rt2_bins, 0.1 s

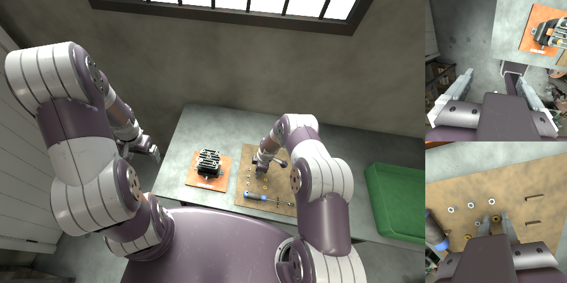R 468 -120 825, 0 0 -100, 100 0 0, 26. L 300 333 1084, -1 0 -100, 0 -100 0, 94. Base. Camera 12 16 1721, 54 11 -84, 21 -98 0

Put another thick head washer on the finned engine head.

0 128 128 128 128 128 128 186 128 128 128 128 128 128 0 128 128 128
